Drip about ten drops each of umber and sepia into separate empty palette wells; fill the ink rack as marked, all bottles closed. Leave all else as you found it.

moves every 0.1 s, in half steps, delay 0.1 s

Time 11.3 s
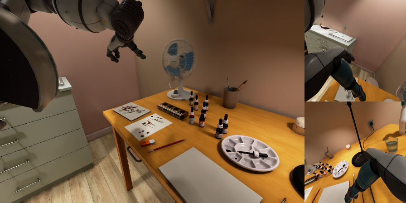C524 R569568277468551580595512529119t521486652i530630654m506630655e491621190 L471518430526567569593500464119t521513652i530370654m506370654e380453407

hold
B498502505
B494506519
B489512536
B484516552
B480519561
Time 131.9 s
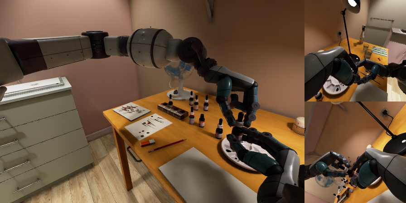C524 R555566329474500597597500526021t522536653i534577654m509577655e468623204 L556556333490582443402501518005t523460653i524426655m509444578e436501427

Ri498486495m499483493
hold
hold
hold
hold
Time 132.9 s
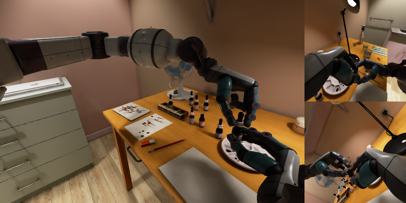C524 R555566329474500597597500526019t522537653i534577654m510576655e468623204 L556555332489582443402501520005t523460653i524425655m509444578e437502427

hold
Lt500501500
L500498500502502501500t500501500i500499500
L501498498510506499500t500505500i499496500e510478494
L501494494521510495500t500507500i499491499m500501506
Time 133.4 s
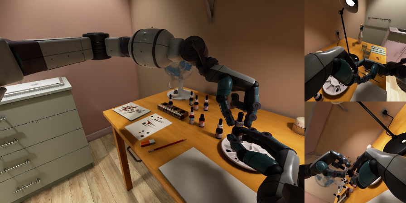C524 R555566329474500597597500526019t522537653i534577654m510576655e468623204 L556555333487582445403500523009t523462654i524423656m509444578e437503426

L499486488535518489500t499505499i498493499m500503509
L498482487544528485500t499502500i499496500m500501510
L497474485549534481500m500500508e529432475
L496474486548536478500i500501500m500499506e524436477
L495476488539538478500m500500503e520452479
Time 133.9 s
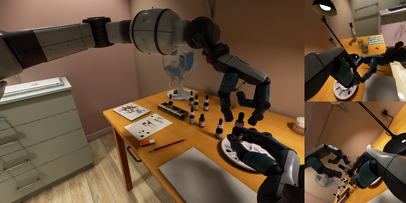C524 R555566329474500597597500526019t522537653i534577654m510576655e468622204 L556551331491598480410501544017t522468654i523415655m509446590e444489422

L496484491527538483500m500500502
Rm498483492 L498490495516534488500
L498500499507530495500
L500500500503524499500
L500500500500516500500
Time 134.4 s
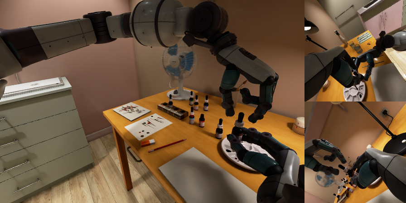C524 R555566329474500597597500526019t522537653i534577654m510576655e468622204 L555549331500600500429500570016t522468654i523416655m509446593e447485419

hold
L500500500
hold
hold
hold
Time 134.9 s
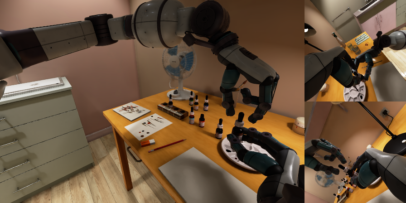C524 R555566329474500597597500526019t522537653i534577654m510576655e468622204 L555549330500600500432500573016t522468654i523416655m509446593e448487419

Lt499505501i500493502m499500506
Lt499519502i500478502m498494527
Lt500534501i507465501m498467552
Lt501537498i507464497m499442552
Lt501529496i509475497m502432534
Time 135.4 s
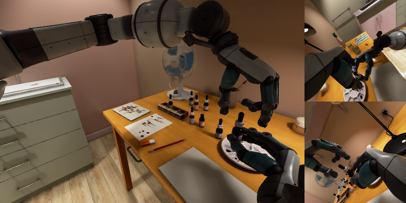C524 R555566329474500597597500526019t522537653i534577654m510576655e468622204 L556549330500600500432500573062t521492656i526388657m507431633e448487419

Li506488497m502457510
Lm502476501
hold
hold
L500504500502500501500t500494501i500505501m500503500
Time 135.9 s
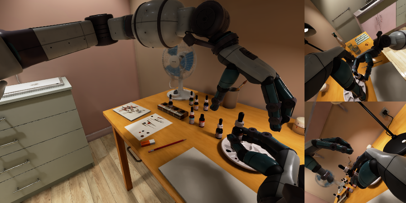C524 R555566329474500597597500526019t522537653i534577654m510576655e468622204 L556549330500600500432500573119t522513652i534371654m509370654e448487419

L500506500t500491501i500508501m500508500
L500508500t500488501i500511501m500511500
L500508500t499489500i500511500m500511500
Rt504531489i498487496m498482491 L500508500t499489500i500511500m500511500
L500508500t499489500i500510500m500511500
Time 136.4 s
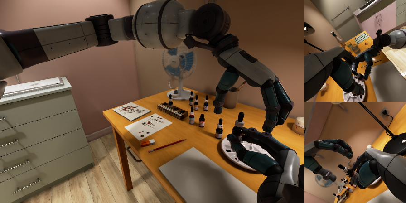C524 R555566329474500597597500526019t522537653i534577654m510576655e468622204 L556550330500600500432500573095t522499653i533385655m509383654e449488419

L500508500t500489500i500510500m500511500e503498499
L500508500t500489500i500511500m500511500e503496499
L500508500t500489500i500511500m500511500
L499508502t500490500i500511500m500511500
L499508502t500491500i500511500m500511500
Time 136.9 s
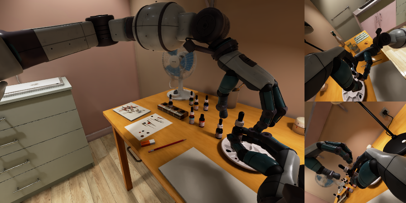C524 R555566329474500597597500526019t522537653i534577654m510575654e468623204 L556553330500600501432499573062t521483653i533401655m509400654e449488419

L500508500t500491500i500511500m500511500
L500508500t500491500i500511500m500511500
L502508501t500491500i500511500m500511500
L502508501t500491500i500505500m500505500
L500506500t500496500i500505500m500505500
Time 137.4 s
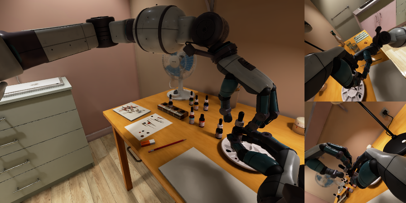C524 R555566329474500597597500526019t522537653i534577654m510575654e468623204 L556555331500600500432499573032t521470653i533418655m509417654e449489419

Rt502532489 L500504500t500496500i500502500m500503500
Lt500496500i500504500m500505500
L500500500500496500500t500496500i500506500m500505500
L500500500500492500500t500495500m500505500
Lt500495500i500506500m500505500
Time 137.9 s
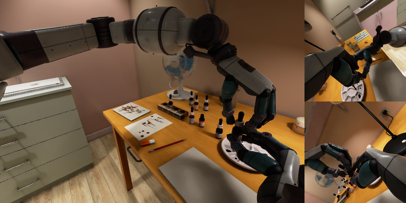C524 R555566329474500597597500526019t522537653i534577654m510575654e468623204 L556555331500600500431500572019t521463653i533424655m509423654e449490419

Lt500498500i500506500m500505500
Lt500501500i500506500m500505500
Li500506500m500499500
Lt500496499i500502499m500501499
Lt501491498i500502499m500502499
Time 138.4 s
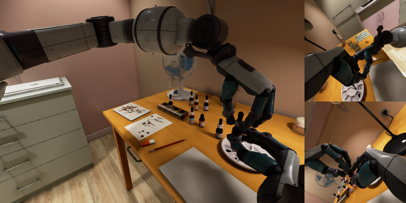C524 R555566329474500597597500526019t522537653i534577654m510575654e468623204 L556555331500600500430500571014t521463654i534431655m509427655e449489419

Lt501487497i499503498m500505498
Lt501491498i499503499m500504499
Rt501532488m498484492 Lt501491497i499504498
Lt501491498
Lm499505498
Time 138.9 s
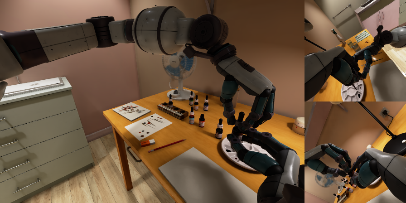C524 R555566329474500597597500526019t522537653i534577654m509575654e468623204 L556555331500600500430500571011t521460653i534431655m509427655e449489419

Li499504499
hold
hold
Rt503539484i498483494m499480491 L500500500500494500500t501484495i498507497m500508496
Rt503541482i498482493m499479489 L501500503500490500500t503473491i497512495m500512494
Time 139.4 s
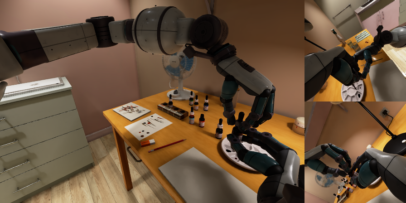C524 R555566329474500597597500526019t522537653i533577654m509575654e468623204 L556555331500600500429500571011t521460653i534431655m508427655e449489419

Lt503469488i497514494m499514493
Rt503541482m497478489 Lt504469488m499515493
Lt504465485i497516493m498517492
L502500501500498500500t505462483i496518492m499519490
L500500500500486500500t505459481i496520491m498521489e496480498
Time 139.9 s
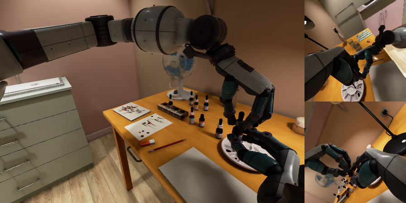C524 R555566329474500597597500526019t522538653i535577654m509576654e468623204 L556555331500600500427500568008t521458653i533432654m509427654e448488419

L500500500500474500500
L498498499501458503500t504464485i497517493m498519491
L500498500501444503500t503472489i497511495m502516492e500464491
L500498500502436501500t505471488i496512495m502517492e504510500
L498500499500430500500t506468487i497514494m499519490e514548503
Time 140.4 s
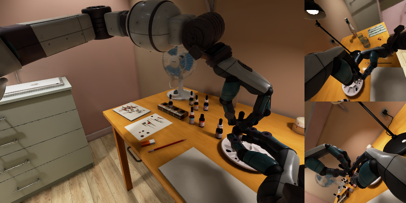C524 R555566329474500597597500526019t522538653i535577654m509576654e468623204 L555555331498600500410499543006t519457652i534434654m508427655e447481418

L499500502500424500500t509463483i496516493m498524488e527534492
L500498500502416501500t512461482m498526487
L500496496504408502500i496512494m496527486e560474455
L500500496504408502500t517462482i497509495m495528485
L500498496504414502500e571476440
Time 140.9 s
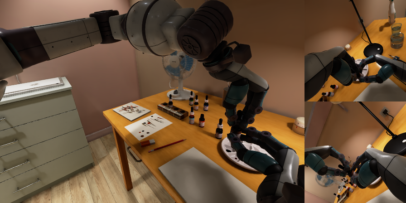C524 R555565329474500597597500526016t522539652i535577654m509575654e468623204 L555555331499600498407499464003t512455651i532439652m508424655e456485414

L499498497501432503500
Rt502534485i497484494m498478488 L499498497501454503500t518463483i498510495m498529485
Rt503517493i497489497m500493498 L497500494501476503500i497514493m500525488
Rt502511496i498492498m501496500 Li496517492
Rt502506498i498494498m502500502 Lt506462482i496520491
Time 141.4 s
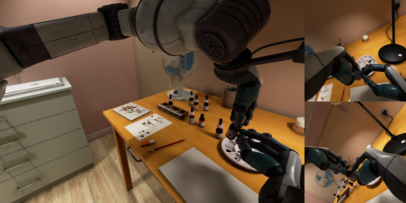C524 R555566328474500597597500526000t523560646i533569652m507561648e468623203 L556554331501600500432500426000t527452651i533433654m502431652e467483404

Rt501502500i499495498m501501501 L500502496t498468483i496521491m506516493
Rt498486507i501503502m501507505
Rt498488507i501500502m501503505
R496500503i500498501 L501500498500500500500t496478488i496522490m504527487
R499500502t497493504i500495500m500500502 Lm502538482
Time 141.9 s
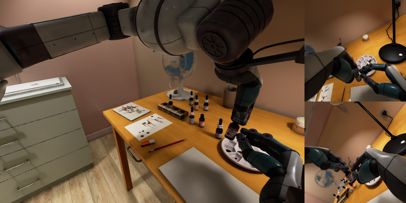C524 R556566328475500597597500525000t524556650i534572655m509565654e468623203 L556554331500600500432500426000t527441647i529434654m507411660e468482404

Rt498498502i500494500m500499500
Ri500495500 Lt502477488
Rt501512495i498493497m499492496 Li502521490m508534484
Rt502522491i497489495m499489494
Rt504533484i496484492m498483490
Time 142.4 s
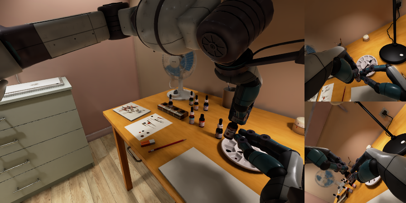C524 R556566328474500597597500526000t522554652i533565654m509564654e469622203 L556554332500600501433501426000t529441647i532434654m503420658e468482403

Rt506538479i496481491m498481488 Li494517492
Rt504524487i497490495m498491493
R499500502t501493498i499510500m500512500
R501500498t499465504i498528503m501530504 Li496516492
R501500494t499462504i500527502m500527503
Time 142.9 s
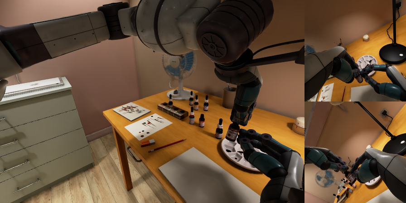C524 R556566328474500597597500526000t522561647i535567653m507565651e468622203 L556554331500600501433501426000t528440647i532437654m505419658e468482403

R500498491t499466504m500521502 Lt497482491i497514493m502529486
R499498493t500479501i499508500m500507500 L500500500499500497500t496488495i494513494m502525488
R499498493t500487501m501503500 L498500499500500496500t497487494i493514493
R498498495t500496501m501500500 L494502499502500492500t497486494i493514494m500527487
R498498495t500504501 L491502500502500488500t498491497i495512495m501524489
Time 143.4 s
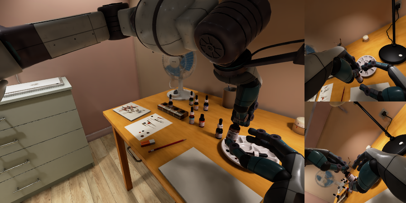C524 R556566326474500597597500526054t521518653i535592655m508592655e468622201 L555554331502600501433502426000t528441647i536433655m507419659e468482404

R498498495t500507500i499499499m501499499 L491500500501500485500t498497500i496509497m501521491
R498496495500502500500i499499500 L491500500502500483500t499494499i496511496m501522490
R498496495 L490502497504500484500t500489495i496513494m500525488
R497498496 L490502497504500484500t502484493i496515493m500527487
R499500497 L492500498503500486500
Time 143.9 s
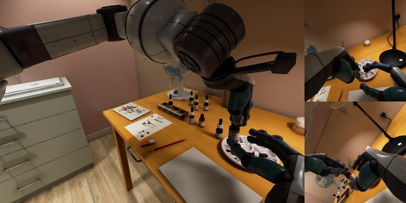C524 R555565324475500597597500525047t521524653i534591655m509591654e467622200 L554555331517599503433514427000t527443648i534433655m508418659e466484406

L494500499501500489500t503485493
L496500500501498494500e499498502
Re500500500 Le500494500
R498500499
Lt503485494
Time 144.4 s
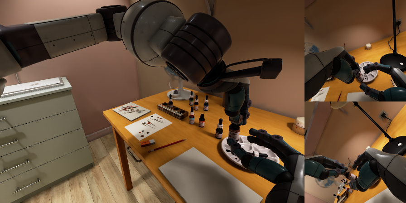C524 R555564324475500597597500525047t521524653i533591655m509591654e467621200 L553554331524597505435519426000t528442648i536433655m508418659e465483407

Lt504483493i495516493m499528486
Lt504485494i495515494m499527487
R499500502497500501500 Lt504485493
R499498506493500501500 Lt500486494m501525488
R496496512486500501500 Li495516493
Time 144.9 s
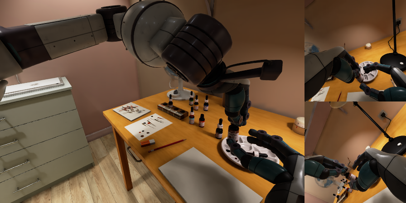C524 R555565324475502597597501525047t521524653i533591655m509591654e467622200 L553554331523597505435519426000t529442648i536432655m506420658e465484407

R496496516481500501500
R496496520481500501500 Lt501485494
R495498522486500501500i500497499m500499500
R494500519t500504500i500494499m500496500
R495502513i500494500m500495500 Lt502485493
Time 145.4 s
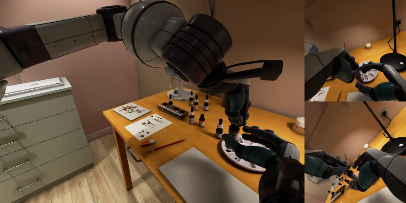C524 R554565329475515596597505524046t521524653i533589654m509591654e473622205 L553554331523597505435519426000t529443648i536432655m508419659e465484406

R499500506t500504500m500495500
Rt500504500i500496500m500495500
R500500500t500504500i500495500m500495500
Rt500504500i500495500m500495500
Rt500504500i500496500m500495500 Lt503485494
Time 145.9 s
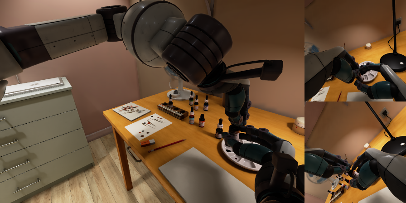C524 R553565330475515596597505525032t521530653i533582655m509583654e473622207 L553554331523597505435519426000t529443648i536432655m508419659e465484407

Rt500504500i500495500m500495500
Rt500504500i500495500m500495500
Rt500504500i500495500m500495500
Rt500499500i500500499m500495500
Rt501511497i499495498m499496498 Lt500485493i496510496
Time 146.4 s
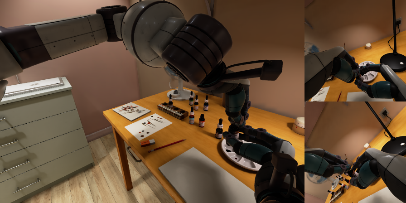C524 R553565330475515596597505525023t521534654i534576655m510576655e473622207 L553554331523597505435519426000t533443649i534436654m508422658e465484407

Rt502524493i498490496m499491495 Lt496481491i496512495m499524488
Rt504535488i498485495m498487493 Li496513494
Rt504532489
Rt504532489i498485495m499485493 Lt497478488i496517492m502523488
L500500500500500500500t496481490i496516493m503521489
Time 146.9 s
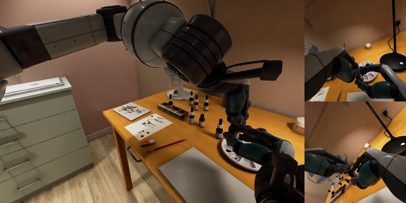C524 R553565330475515596597505525019t521536653i534575654m508576654e473622207 L553554331523597505435519427000t532443649i534433655m505424657e465484407

Lt498493497i498507498m501508497
L498498499t499500500i499501500m499500500
Lt499500500i499501499
Lt499501500i499500499m499500499
Li499500499m499500499
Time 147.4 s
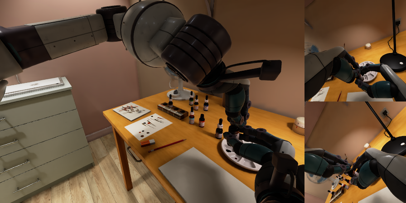C524 R553565330475515596597505525019t520536653i534574654m509576654e473622207 L553554331524597505435519427000t533444649i536431655m505421658e465484407

Lt500503500i499499499m499499499
Lt497509502i500495499m501496498
Lt493517504i501489500m503493497
Lt492519504i499488500m503491497
Lt493514503m504496499
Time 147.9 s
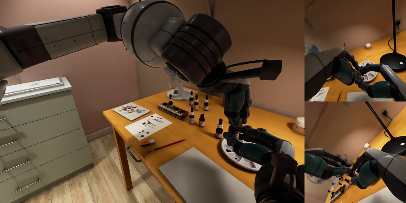C524 R553565330475515596597505525019t521536653i534574654m509576654e473622207 L553554331523597505435519426010t530452650i535425655m505418656e465484407

Lt495508502m502501500
Rt505532489 Lt497504501i499499500
L502500501t498502500m501503500
L501498503
L501496503
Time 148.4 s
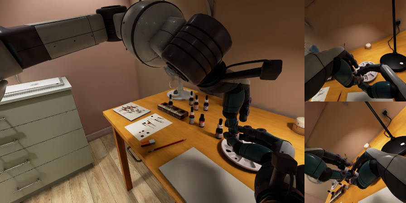C524 R553565330475515596597505525019t521536653i534575654m509576654e473622207 L553554331523597505435519427031t522467654i534416655m509415655e465484407

L500496504
L500494504
L500492504
L502488505
L501484507
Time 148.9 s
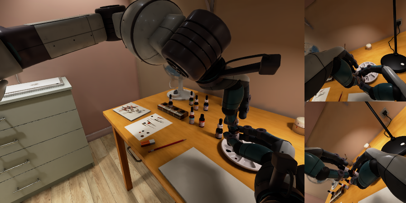C524 R553565330475515596597505525019t521536653i534575654m509576654e473622207 L553553332523597505435519426031t522467653i534416655m509416655e464483407

L501478507e491486504
L502476505e491484504
L502476505e492486502
L500482504e491486504
L501486503
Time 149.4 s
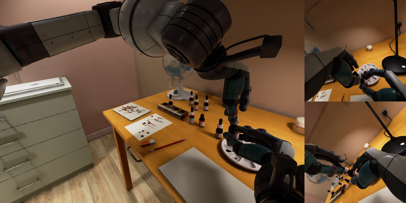C524 R553565330475515596597505525019t521536653i534575654m509576654e473622207 L553547334523597505435519427031t522467653i534416655m509416655e462480408

hold
hold
hold
R499502502502500501500 L500500500500512500500
R500502504504500500500 L500500500501526503500
